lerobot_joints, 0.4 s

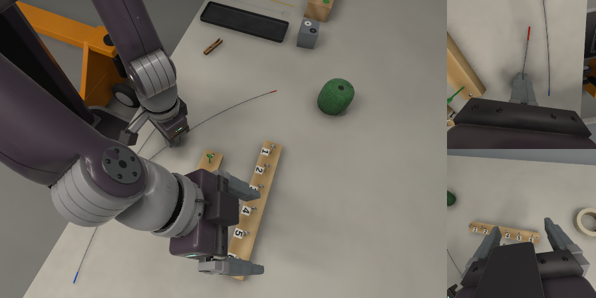R joints 6 55 32 38 54 24 -76, 736 -186 175, 65 26 -72, 42 -90 5, 94. L joints -28 67 17 61 -1 34 97, 496 -45 12, 1 0 -100, -93 37 -1, 0. Torso joints 774. Camera 723 -275 577, -17 42 -89, 90 44 3
{"right_j1.pos": 5.8, "right_j2.pos": 55.0, "right_j3.pos": 31.8, "right_j4.pos": 37.9, "right_j5.pos": 53.8, "right_j6.pos": 23.7, "right_j7.pos": -76.5, "right_grip.pos": 100, "left_j1.pos": -28.4, "left_j2.pos": 67.2, "left_j3.pos": 17.2, "left_j4.pos": 60.9, "left_j5.pos": -0.6, "left_j6.pos": 34.1, "left_j7.pos": 96.9, "left_grip.pos": 0, "t1.pos": 773.6}

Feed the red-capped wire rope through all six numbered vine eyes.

{"right_j1.pos": 5.9, "right_j2.pos": 54.6, "right_j3.pos": 32.2, "right_j4.pos": 38.0, "right_j5.pos": 54.2, "right_j6.pos": 23.6, "right_j7.pos": -76.8, "right_grip.pos": 100, "left_j1.pos": -28.6, "left_j2.pos": 59.0, "left_j3.pos": 19.0, "left_j4.pos": 67.1, "left_j5.pos": -2.2, "left_j6.pos": 32.3, "left_j7.pos": 100.4, "left_grip.pos": 0, "t1.pos": 773.6}
